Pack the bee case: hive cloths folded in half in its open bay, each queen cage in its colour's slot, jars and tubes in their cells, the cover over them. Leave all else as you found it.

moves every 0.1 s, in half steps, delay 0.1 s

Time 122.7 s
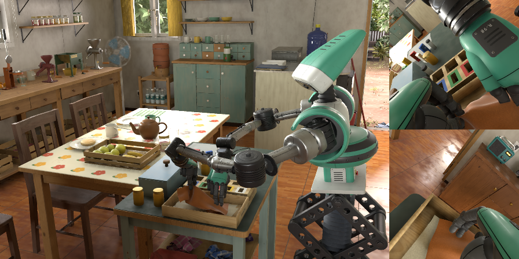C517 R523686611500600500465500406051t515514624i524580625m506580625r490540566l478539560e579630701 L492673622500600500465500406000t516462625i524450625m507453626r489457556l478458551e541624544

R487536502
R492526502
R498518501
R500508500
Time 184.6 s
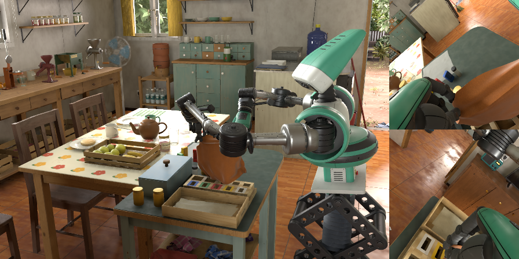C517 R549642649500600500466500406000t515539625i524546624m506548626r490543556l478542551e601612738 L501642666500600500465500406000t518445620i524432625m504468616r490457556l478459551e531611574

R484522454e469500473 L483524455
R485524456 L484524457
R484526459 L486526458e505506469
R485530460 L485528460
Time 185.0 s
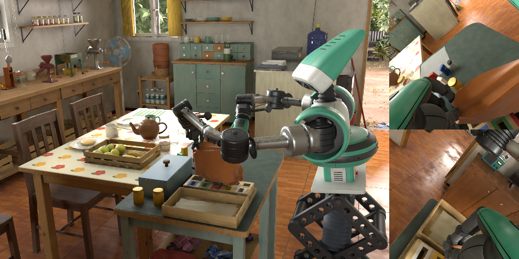C517 R545648639500600500465500406000t515539625i524546624m506548626r490543556l478542551e594613732 L497648657500600500465500406000t518445620i524432625m504468616r490457556l478459551e532614567

R486530462 L485528460
R488532461 L487532464
R487532464 L487534464
R489532463 L487534464
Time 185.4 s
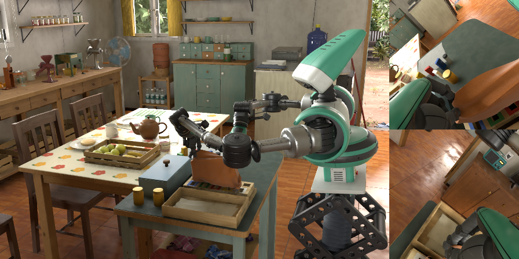C517 R542654631501600500466500406000t515539625i524546624m506548626r490543556l478542551e589616726 L495654649500600500465500406000t518445620i524432625m504468616r490457556l478459551e533616562

R488532466 L488532466
R488532466 L488532466
R488532466 L488530466
R488530466 L488530466
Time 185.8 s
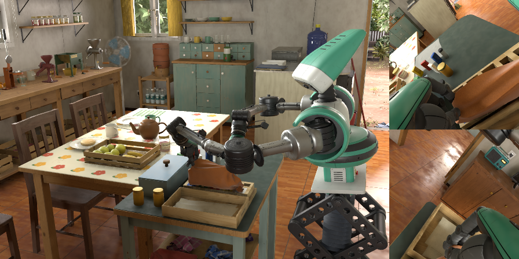C517 R540661624500600500466500406000t515539625i524546624m506548626r490543556l478542551e586619720 L492661642500600500465500406000t518445620i524432625m504468616r490457556l478459551e535619558

R489528468 L487528469
R489528468e484504472 L487528469
R489526468 L489526468e506502484
R490524469 L490526469
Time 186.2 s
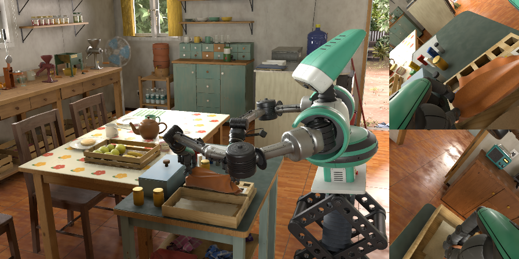C517 R537667618500600500466500406000t515539625i524546624m506548626r490543556l478542551e582621714 L489667635500600500465500406000t518445620i524432625m504468616r490457556l478459551e536621555

R490524469 L489524472
R491524471 L489524472
R492520475 L490520476
R497512484 L495512485
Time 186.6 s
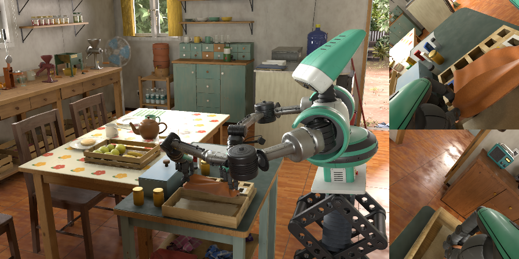C517 R535672611500600500466500406000t515539625i524546624m506548626r490543556l478542551e580623708 L487673629500600499465500406000t518445620i524432625m504468616r490457556l478459551e537622552

R499504494
hold
hold
L500498500
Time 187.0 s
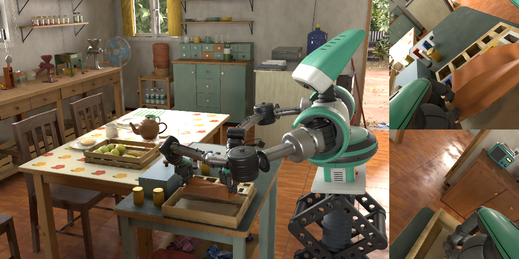C517 R534674610500600500465500406000t515539625i524546624m506548626r490543556l478542551e580623708 L487674628500600499465499406000t518445620i525432625m504468616r490457556l478459551e537622552

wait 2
L500498500
hold
L500498500
hold
R501496502 L501496502
R502482508 L502482508
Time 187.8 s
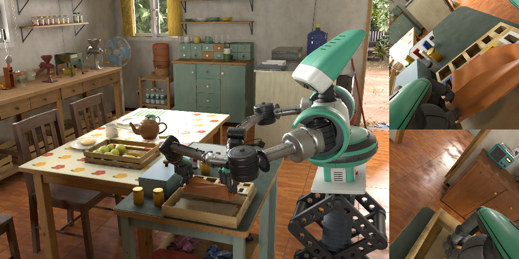C517 R534673610500600500465500406000t515539625i524546624m506548626r490543556l478542551e580623708 L486673628500600499465499406000t518445620i525432625m504468616r490457556l478459551e537622552

R506464517 L504464518
R510456524 L508456525
R509456529 L511454528
R511456528 L511456528
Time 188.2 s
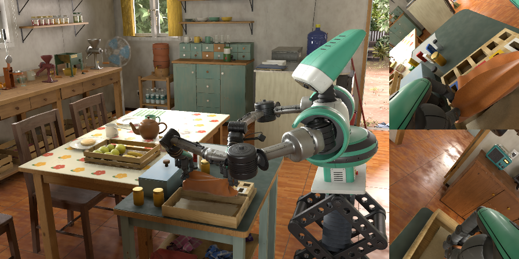C517 R536665615500600500465500406000t515539625i524546624m506548626r490543556l478542551e581620712 L488665632500600499465500406000t518445620i525432625m504468616r490457556l478459551e536620554

R512456530 L512456530
R513456531 L513458531e494482514
R516460532 L517460534e494480514
R520460537 L517458536
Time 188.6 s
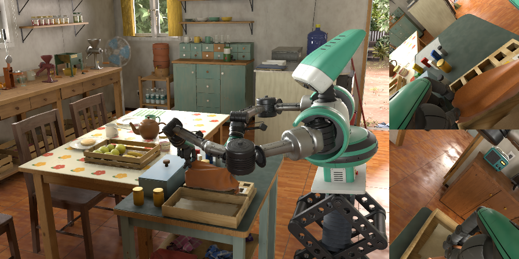C517 R538657621500600500465500406000t515539625i524546624m506548626r490543556l478542551e584617718 L490657639500600500465500406000t518445620i525432625m504468616r490457556l478459551e535617557

R522460541 L521458539
R523456542e523476538 L523458542
R524460544 L524460546
R527466547 L527466547
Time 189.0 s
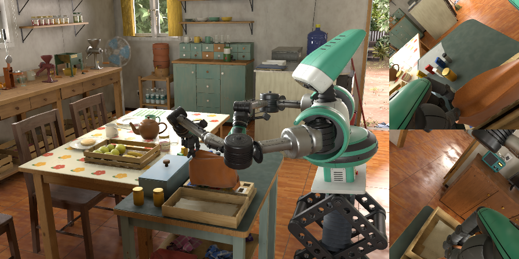C517 R543648630500600500465500406000t515539625i524546624m506548626r490543556l478542551e589613726 L495648647500600500465500406000t518445620i525432625m504468616r490457556l478459551e533614561

R531474550 L530472548
R531486550 L532488549e495490522
R532500549 L532500549
R532512549 L532512549
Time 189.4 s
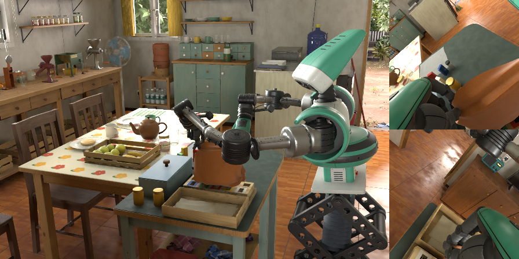C517 R549645640500600500465500406000t515539625i524546624m506548626r490543556l478542551e597613735 L501645658500600500465500406000t518445620i525432625m504468616r490457556l478459551e532612566

R532520549 L532520549
R535526550 L535528550
R538532551 L538532551
R536534551 L538534551
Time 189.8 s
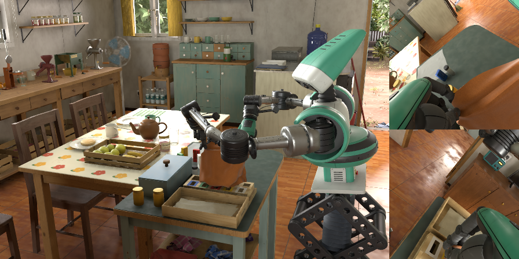C517 R556650650500600500465499406000t515539625i524546624m506548626r490543556l478542551e608616743 L509650668500600500465500406000t518445620i525432625m504468616r490457556l478459551e531615572

R536534551e563508534 L536532551e499508530
R534534552e567504532 L534532552e498506532
R534532552 L532530553e500508536
R532532553 L532532553e501512539
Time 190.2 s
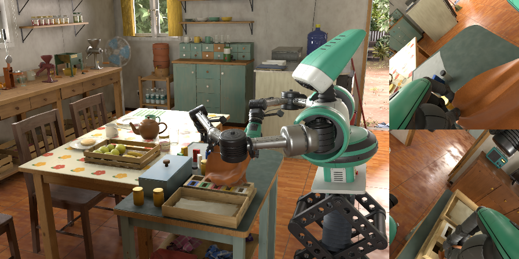C517 R564658661500600500465500406000t515539625i524546624m506548626r490543556l478542551e622618750 L516657679500600500465500406000t518445620i525432625m504468616r490457556l478459551e531616579

R533530555 L533532555e502512541
R533532555 L533532555e504514545
R532532553 L531532556e506512544
R528532553 L528530553
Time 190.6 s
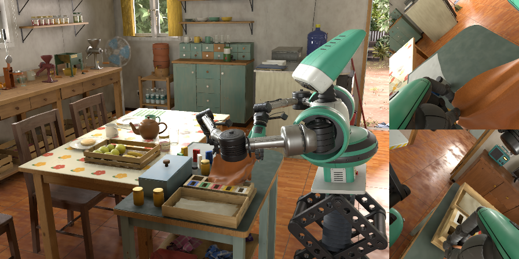C517 R570664672500600500465500406000t515539625i524546624m506548626r490543556l478542551e637618753 L522664690500600500465500406000t518445620i525432625m504468616r490457556l478459551e532619588

R527532551 L529532550
R525530548 L524532546
R521530543 L521530543
R519530540 L519528540
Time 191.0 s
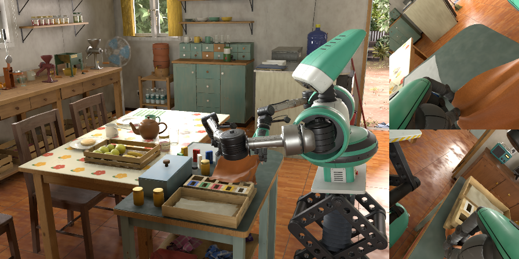C517 R576671682500600500465500406000t515539625i524546624m506548626r490543556l478542551e649618754 L528671700500600500465500406000t518445620i525432625m504468616r490457556l478459551e534622597

R516530537 L518528538
R515528535 L515528535
R512526534 L511528532
R512526530 L510526531
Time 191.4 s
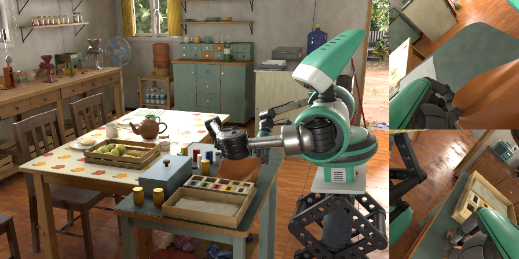C517 R579677690500600500465500406000t515539625i524546624m506548626r490543556l478542551e657617754 L531677708500600500465500406000t518445620i525432625m504468616r490457556l478459551e537625604

R511526528 L511526528
R509526527 L511526528
R509526527 L510526526e514504529
R510524524 L510526524
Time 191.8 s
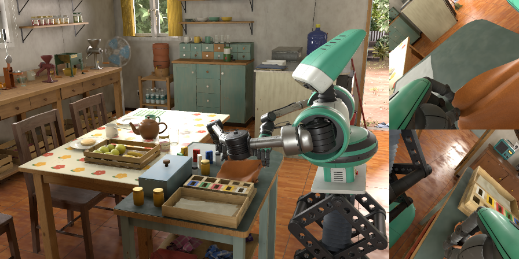C517 R581682696500600500465500406000t515539625i524546624m506548626r490543556l478542551e660616753 L533682713500600500465500406000t518445620i525432625m504468616r490457556l478459551e540627611

R509524522 L507524523
R508524521 L508524521
R507524519 L507522519
R508524516 L506522517
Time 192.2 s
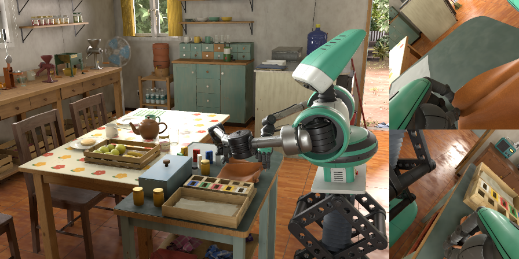C517 R582688700500600500465500406000t515539625i524546624m506548626r490543556l478542551e662616753 L535687718500600500465500406000t518445620i525432625m504468616r490457556l478459551e544628616

R508522516 L506522517
R507520514 L508522516
R504520513 L504518513
R503512507 L503512507
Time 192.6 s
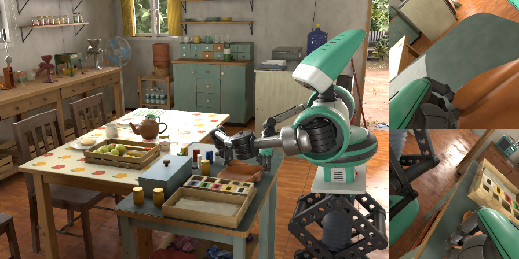C517 R584692703500600500465500406000t515539625i524547624m506548626r490543556l478542551e663616752 L536692721500600500465500406000t518445620i525432625m504468616r490456556l478459551e547631620

L501504502
R500500500
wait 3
Rt505536482i494486493m498484490r500500501l500500501 Lt501483489i497519494m500498501r500501501
Rt503521491i497495497m499494495r500499502l501498502 Lt499496497i498516497m502489505r500502503l500501501
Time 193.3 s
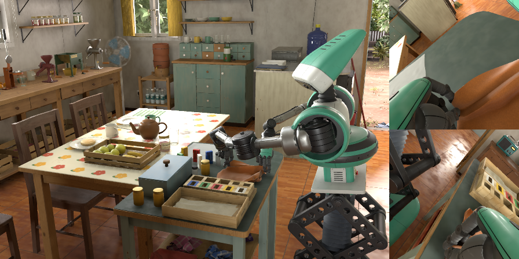C517 R584693704500600500465500406000t515539625i524547625m506548626r490543556l478542551e663616752 L536692721500600500465500406000t518445620i525432625m504468616r490457556l478459551e547631620

Rt501504498i500506501m500505499r500499505l501498504 Lt497513503i499512499m503478508r500501505l501502506
Rt500498500i500510502m500509500r500498505l500498505 Lt497518505i499510500m502481507r500502506l501502507
Rt500496500i500511501m501509501r500499504l500499504 Lt496518504i499509499m502484506l501501506
Rt499495500i499507499m501507500 L500500500t496517504i499507499m501489504r500500502l500500504
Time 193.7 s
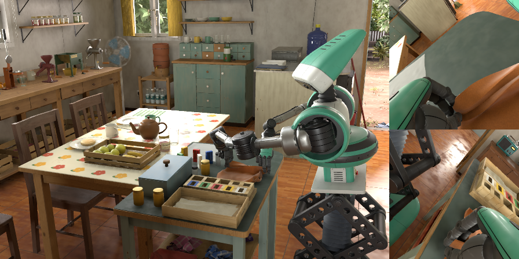C517 R584693704500600500465500406002t515538625i524556626m506556625r490541561l478539556e663616752 L536692721500600500465500406000t517459623i524441626m506450623r490459562l479461558e547631620

Rt500498500i500502499m500503500r500500502l501500502 Lt497512502i499505499m500492503r500500502l500500502
Rm500499500r500500502 Lt499503500i500501500r500501503
Rt500497500i500502500m500502500r500500502l500500502 Lt501500499i500495500m500495500
Rm500502500r500500502l500500502 Lt501498499m500497500r500500502
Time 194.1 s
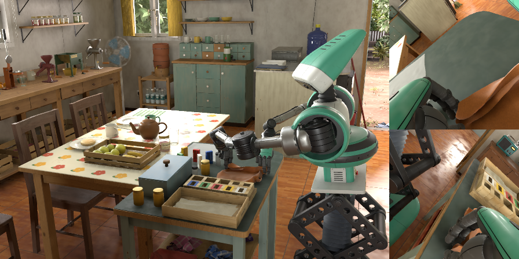C517 R584693704500600500465500406008t515536625i524558625m507558625r490541564l479539558e663616752 L536693721500600500465500406010t514468625i524444625m506442625r490460565l479461560e548631620

hold
Rt500499500r500499501
Rt500496500i500504500m500504500r500499501 Lt500503500i500496500m500496500
hold
Rm500503500
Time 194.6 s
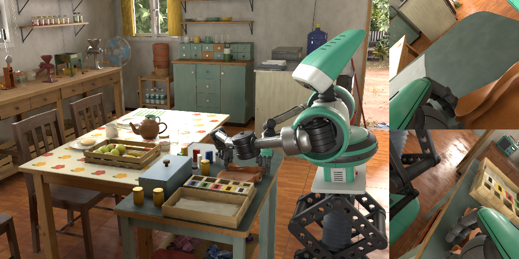C517 R584693704500600500465500406016t515532624i523562625m506562625r490540566l478539559e663616752 L536693721500600500465500406016t515469624i524438625m506438625r490460566l479461560e548631620

hold
Rt500496500i500504500m500504500 Lt500504500i500496500m500496500
hold
hold
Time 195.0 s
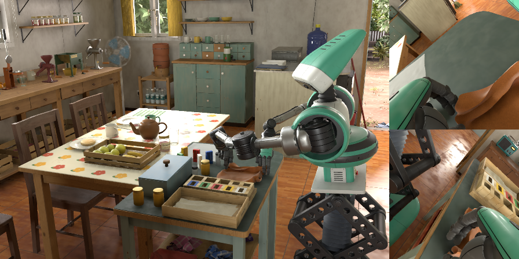C517 R584693704500600500465500406025t515527624i523567625m507567625r490540566l478539559e663616752 L536693721500600500465500406024t515473624i524434625m506433625r490460566l479461560e548631621

hold
Rt500496500i500504500m500504500 Lt500504500i500496500m500496500
hold
hold
hold
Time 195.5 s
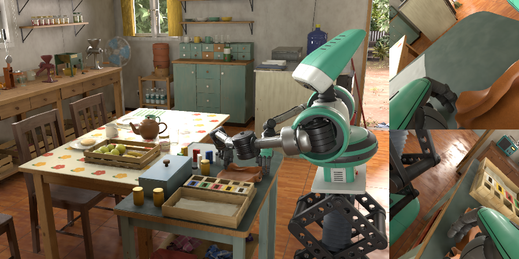C517 R584693704500600500465500406033t514523624i523571625m507571625r490540566l479539559e663616752 L536693721500600500465500406033t515477624i524429625m506429625r490460566l479461560e548631620

Rt501495500i500504500m500504500 Lt500505500i500495500m500496500
Lm500496500
hold
hold
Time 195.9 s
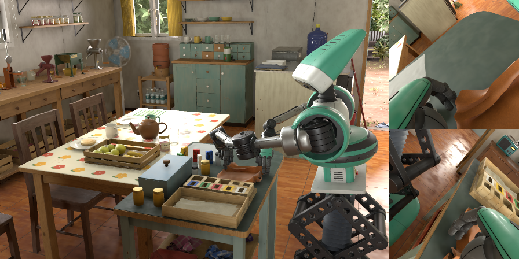C517 R584693704500600500465500406042t515518624i523575625m507575625r490540566l478539559e663616752 L536693721500600500465500406042t514482624i524424625m507425625r490460566l479461560e548631620

R500498500t500497500i500503500m500503500 L500498500t501503500i500497500m500497500
R500494500 L500494500
R499484498t500496500i500504500m500504500 L498484496t500504500i500497500m500496500
R500468496t500498500 L498470492
R499458494t500498500i500502500m500502500 L498460487t500503500i500498500m500498500
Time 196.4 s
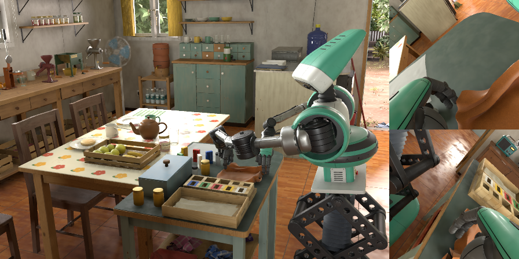C517 R584690703500600500465500406049t515515624i524579625m507579625r490540566l479539559e664615752 L536690721500600500465500406049t515485624i524421625m507421625r490460566l479461560e546630619

R499458494 L498454486
R498462492 L499458480t500501500
R497468490t500499500 L499462474e475478467
R494472487 L500466464
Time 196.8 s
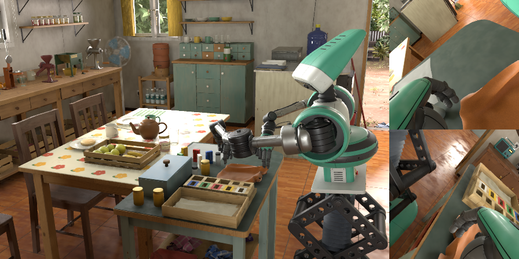C517 R583682702500600500465500406051t515514624i524580625m507580625r490540566l479539559e665614752 L536681717499600500465500406052t515487624i524420625m507420625r490460566l479461560e542626614

R492476484 L502466454
R489476481 L505470446
R488480479 L504470440
R488482479 L504472436
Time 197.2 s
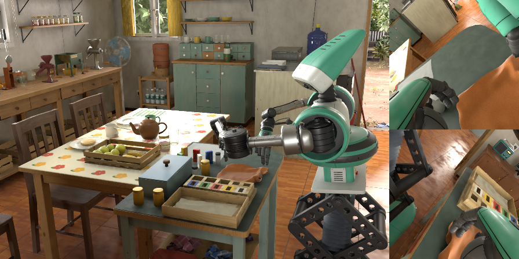C517 R581677698500600500465500406051t515513624i524580625m507580625r490540566l479539559e663614753 L536675707499600500465500406052t515487624i524420625m507420625r490460566l479461560e536623602

R490484478 L504472431
R489484477 L506474430e484484430
R487488477 L505476429e487482431
R489492481 L506484444
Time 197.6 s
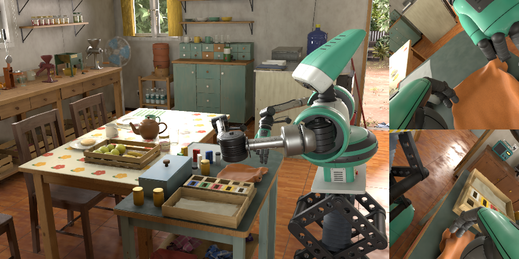C517 R578674694500600500465500406051t515513624i524580625m507580625r490540566l479539559e659616753 L537669692499600501465500406052t515487624i524420625m507420625r490460566l479461560e532620587

L504494471
L502498495
hold
hold
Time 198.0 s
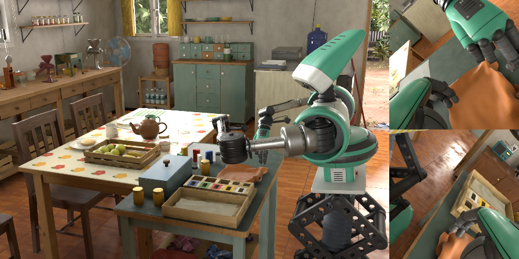C517 R578674693500600500465500406051t515513624i524580625m507580625r490540566l479539559e657616753 L538668689500600500465500406052t515487624i524420625m507420625r490460566l479461560e532620583

hold
hold
hold
R506498517t500502500i500498500m500498500 L499500498
